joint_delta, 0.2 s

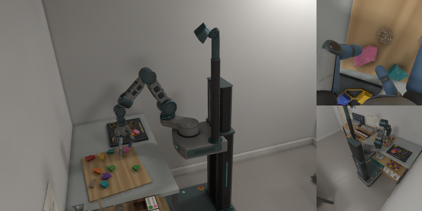R joints 47 -56 18 122 0 40 28, 497 -75 66, 0 0 -100, 94 -34 0, 43, tips 0 -31 158, 124 0 138, 0 31 157, -124 0 138. Torso joints 573. Base. Camera 544 1517 1042, -17 -90 -41, -97 22 -8

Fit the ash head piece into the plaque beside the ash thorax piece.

R450513515487496497646501t500500500i500500500m500501500r501500500 B500500500
